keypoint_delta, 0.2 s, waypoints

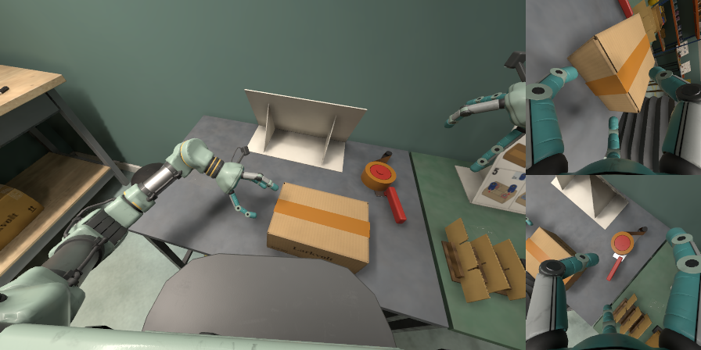R 463 301 393, -28 84 47, 94 34 -4, 128, tips 0 -32 145, 79 37 143, -89 37 140. L -1 521 353, 83 49 -24, 47 -87 -15, 112, tips 0 64 147, 55 -32 146, -55 -32 147. Base. Head 3 50. Camera 637, 0 77 64, 100 0 0

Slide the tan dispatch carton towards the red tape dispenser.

R500500500495499500504501500t500499500i500499500m500500500 L503502498496505496499496495t500500500i499500500m500500500 B500500500
